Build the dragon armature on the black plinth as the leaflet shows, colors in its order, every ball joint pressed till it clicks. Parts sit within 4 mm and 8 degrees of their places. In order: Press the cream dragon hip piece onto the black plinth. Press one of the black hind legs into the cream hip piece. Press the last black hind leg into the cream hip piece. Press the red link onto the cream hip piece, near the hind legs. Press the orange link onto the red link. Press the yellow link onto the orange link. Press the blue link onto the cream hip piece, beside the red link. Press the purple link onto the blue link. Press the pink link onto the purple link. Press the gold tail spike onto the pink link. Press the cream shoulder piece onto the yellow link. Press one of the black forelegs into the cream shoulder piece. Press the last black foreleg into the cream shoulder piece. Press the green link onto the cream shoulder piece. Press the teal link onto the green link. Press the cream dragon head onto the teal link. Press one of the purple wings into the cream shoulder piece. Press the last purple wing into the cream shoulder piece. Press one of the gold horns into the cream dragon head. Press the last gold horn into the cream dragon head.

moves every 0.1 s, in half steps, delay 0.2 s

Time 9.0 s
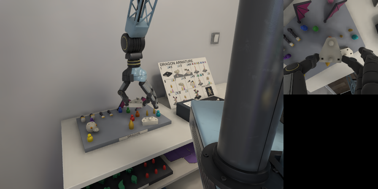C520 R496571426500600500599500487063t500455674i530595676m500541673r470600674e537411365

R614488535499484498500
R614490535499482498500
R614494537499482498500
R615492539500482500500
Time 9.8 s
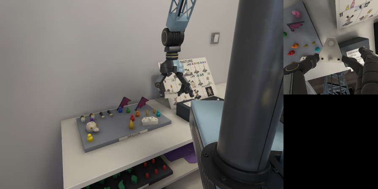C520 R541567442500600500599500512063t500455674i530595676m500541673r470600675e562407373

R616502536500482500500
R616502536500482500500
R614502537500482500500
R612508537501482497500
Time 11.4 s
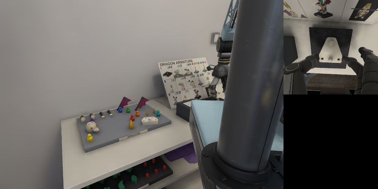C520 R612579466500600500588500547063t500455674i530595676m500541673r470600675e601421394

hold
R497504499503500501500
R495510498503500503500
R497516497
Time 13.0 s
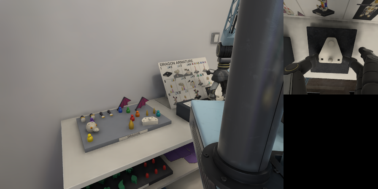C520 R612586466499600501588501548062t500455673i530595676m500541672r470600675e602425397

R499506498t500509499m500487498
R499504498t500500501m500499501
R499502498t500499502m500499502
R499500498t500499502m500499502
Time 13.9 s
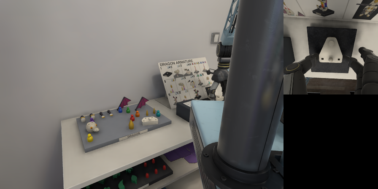C520 R612585466499600501588500547070t500452676i530595676m500545677r470600674e602424396

Ri500518488r500514490
Ri500511492r500511491
R500490500t500499500i500507494r500508493
R500476500i500504496
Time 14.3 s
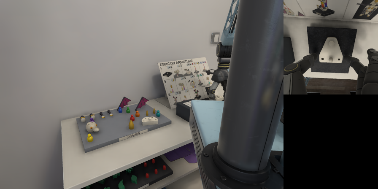C520 R612585466499600501588501547087t500444676i530619662m500554678r470618662e602424396

R489454498
R466436495
R437434490t500504500i500501499m500496500
R410444484t500507500m500493500
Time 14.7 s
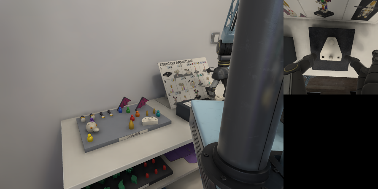C520 R610579466499600502588500547088t500444676i530624657m500554678r470624657e600419391

R394460481499500498500t500510495m500490496
R385472480t500511490m500489491
R383482479t500511486m500489487
R385486478t500511486m500490486e447486482
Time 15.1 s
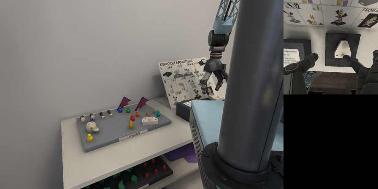C520 R592569462500600502588500547070t500452674i530624657m500545676r470624657e588412384

R385490478499500498500t500510490m500491491e448490484
R385494480t500507495m500491496e444494485
R383498479e441498489
R383498479500500500500t500502500m500495499e441498489
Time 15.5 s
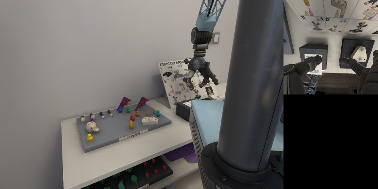C520 R569566457501600502588498547043t500466658i530624657m500532661r470624657e576410380

R383500479t500503501m500495500e442500490
R383502479502500499500t500505502e440504491
R383506479t500503500i500500501m500498499e440508493
R383506479499500498500t500509497i500497503m500489494r500495504e440510493
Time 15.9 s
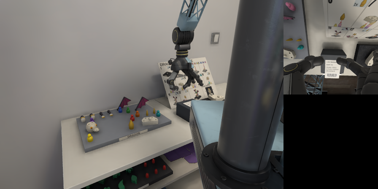C520 R546566453501600502589498546032t500470657i530624657m500525660r470624657e564410378

R383506479499500498500t500501500i500500501m500499500r500501500
R383506481m500499501r500501499
R385508478502500499500t500505499i500497503m500493498r500497503
R385510480t500501501i500500499m500502501r500501499
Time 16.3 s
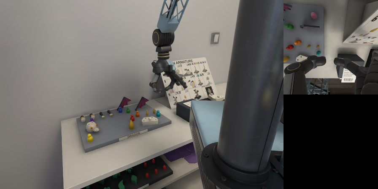C520 R522567448503600502589496546021t500475657i530624657m500519658r470623658e551413377

R383512479m500504502
R383512479500500500500i500504496
R385512478
R385514478501500497500i500505496
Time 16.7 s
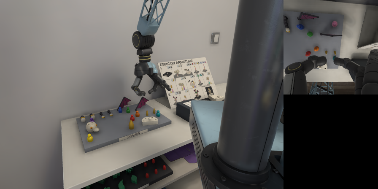C520 R499569444504600503589496546021t500476658i530620661m500521659r470624658e538417375

R385514478i500505496
R383516479
R385516478i500501499
R385518480i500501499
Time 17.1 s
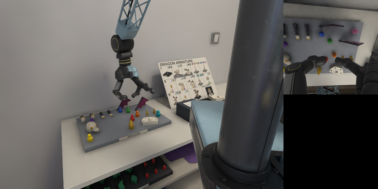C520 R475572439505600503589494546023t500475658i530624658m500522660r470624657e524424373

R387520478502500499500e438546498
R387522480
R387522480
R385524480500500500500
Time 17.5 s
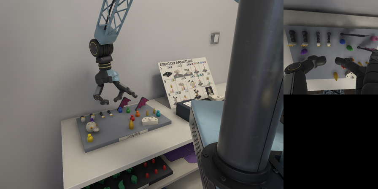C520 R452576434506600503589493546024t500475658i530623658m500522660r470624657e511433372

R389526479
R398528480
R418528484
R444526490
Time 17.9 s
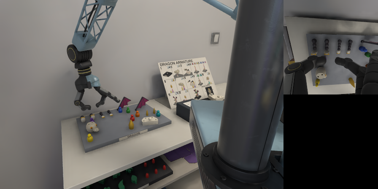C520 R430581430507600503589492546024t500475658i530623658m500522660r470624657e498446370

R469520496
hold
hold
R502500499502500499500
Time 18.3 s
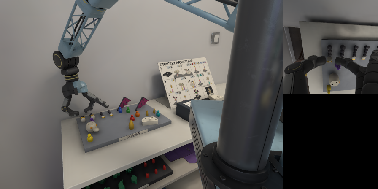C520 R419586428507600503589492546024t500475658i530623658m500522660r470624657e493453370

hold
hold
hold
hold
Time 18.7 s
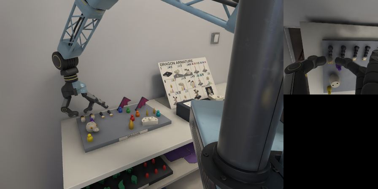C520 R419586428507600504589492545024t500475658i530623658m500522660r470624657e493453370

hold
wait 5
R503512503
R506524504500498500500
R506532504
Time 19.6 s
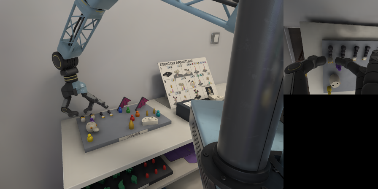C520 R419586428507600504589492546024t500475658i530623658m500522660r470624657e493453370

R503528501t500502500m500498500
R502524499t500505500m500495500
R500520500t500505500
R500512500t500504500m500495500
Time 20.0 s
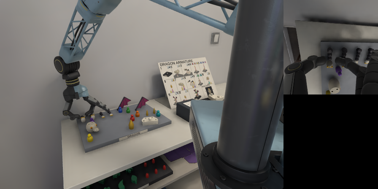C520 R420592429507600504588492546022t500476658i530623658m500521660r470624657e492456371

R500506500t500503500m500495500
Rt500503500m500495500
Rt500504500m500495500
Rt500504500m500495500
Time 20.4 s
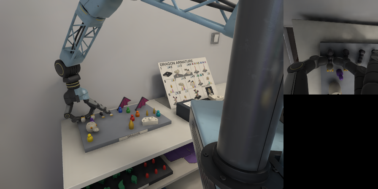C520 R420594429507600504588492546011t500481658i530623658m500515660r470624657e491458371

Rt500501498i500501499m500497498r500500501
Rt500504496i500498501m500491494r500495504
Rt500508494i500494505m500485490r500493506
R499494498i500493506r500492506
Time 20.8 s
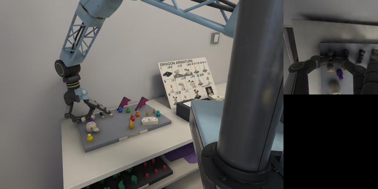C520 R420594429507600504588492546007t500482658i530623659m500512660r470624657e491458371

R499490498t500510495i500494504m500484491r500492506
R502484499t500508496i500495504m500488493r500492506
R502482499t500505498i500495503m500492497r500492505
R500476500i500493504m500492496r500492505
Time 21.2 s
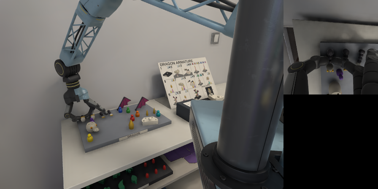C520 R420593429507600504588492546006t500483658i530612667m500512660r470615665e492457371

R500474500r500492505
R500478500i500493504r500492505
R502484499i500493504r500492504
Rr500492504
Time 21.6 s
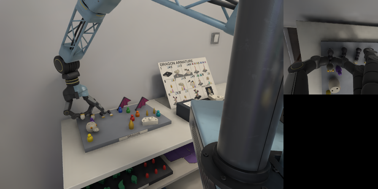C520 R420589429507600504588492546006t500483658i530605671m500512660r470605671e493454370

R500496500
hold
hold
hold
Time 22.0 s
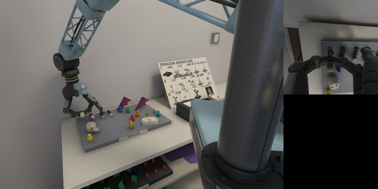C520 R420587428507600504588492546006t500483658i530599675m500512660r470596675e493454370

R519488500
R540478499
R571470499
R595472499
R611474502e565430505
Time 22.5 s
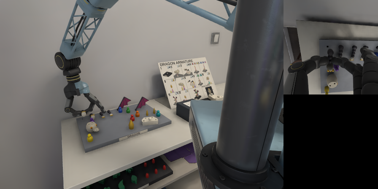C520 R425585428507600504588492546006t500483658i530599675m500512660r470596676e497447369

R615476503i500499500m500491495r500499501e566434507
R618478504497498499500t500506497m500490494e563440504
R616480505i500498500m500489494r500499500e559444501
R616484506t500507496i500497501m500488492e559450501
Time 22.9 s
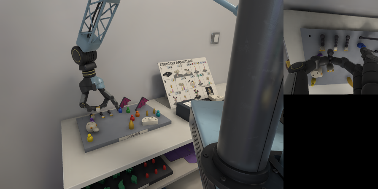C520 R447580429507600504588492546006t500483658i530598675m500512660r470596676e510433370

R617484508t500508495m500486491e559454501
R618484510t500507497i500498501m500488493e559458501
R618484510t500508496m500487492e560460503
R618486512t500505498i500498501m500491495r500499501e558464503
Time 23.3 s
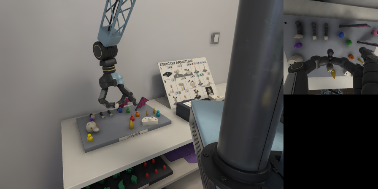C520 R470577431507600504588492547006t500483658i530595676m500512660r470594676e522423370

R617488513501500497500i500499500e558468503
R615488513m500492495
R615488513499500498500t500505497i500501500m500491494
R615488515r500501499
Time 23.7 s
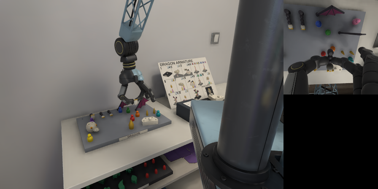C520 R494574434507600504588491547006t500483658i530593677m500512660r470594677e535416371

R616490517499500498500
R616490517m500491495
R617490519499500498500m500490494
R617492521
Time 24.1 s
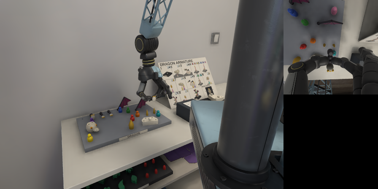C520 R517572437508600504588491547006t500483658i530595677m500512660r470594676e546411372

R616492524499500498500t500506497m500489494
R616492524t500504498i500499500m500492495r500499501
R616494524501500497500
R616496524t500505497m500491494
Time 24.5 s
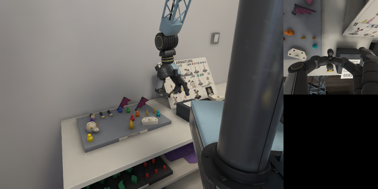C520 R540570442508600504587491548006t500483658i530595677m500512660r470595676e558409374

R613496527i500501500
R613496529499500498500m500490494r500501500
R614498530t500506497m500489494e559504518
R614498530m500488493e560506520
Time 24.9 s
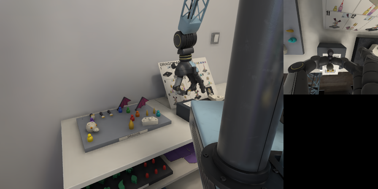C520 R563570448509600504587490548006t500483658i530594677m500512660r470594677e568408376

R614500530t500508496m500487492e558508520
R612502531501500497500m500485491r500500499e554510522
R611506534m500486492e555516523
R612510536t500507497i500499500m500488493r500499500e556520527
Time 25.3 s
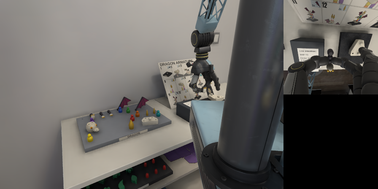C520 R586569454509599504587490548006t500483658i530595677m500512660r470595677e581410381

R610514538t500505497m500490494e555524530
R602522537m500491494
R588526533t500504498m500492495
R561530523t500505497m500490494
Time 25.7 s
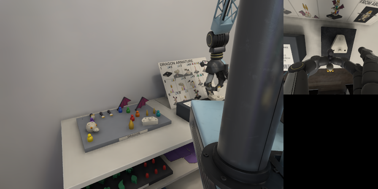C520 R608572462510599504587489548006t500483658i530594677m500512660r470594676e592415387

R534530514t500507497i500501500m500488493r500501500
R513520506t500507496m500487492
Rt500506497m500490494r500499500
Rt500504498i500499500m500492495r500499500
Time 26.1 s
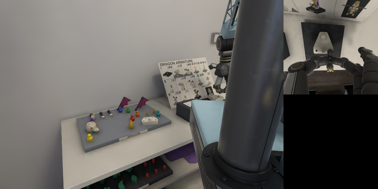C520 R619578467510599504587489548006t500483658i530594677m500512660r470595676e597420392

hold
hold
hold
hold
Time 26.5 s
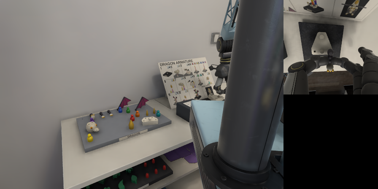C520 R619578467510599505587489548006t500483658i530594677m500512660r470594676e597420392

R505500490
R508500480
R509506482
R504514492
R500518500
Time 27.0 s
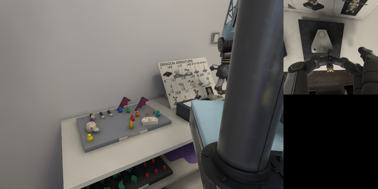C520 R620578464510599505587489548006t500483658i530594677m500512660r470594676e597419391

R500514500
R500508500
R500508500
hold
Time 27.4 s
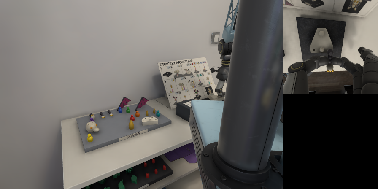C520 R620581464510599505587489548006t500483658i530594677m500512660r470594676e598420393

hold
hold
R500500500
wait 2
R500506500
R500510500
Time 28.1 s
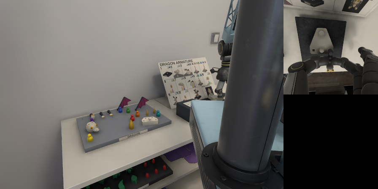C520 R620582464510599505587489548006t500483658i530594677m500512660r470594676e597421393

R500510500
Rt500503498i500501500m500493496
Rt500501500i500501500m500498499
R500502500t500499500i500499500m500501500
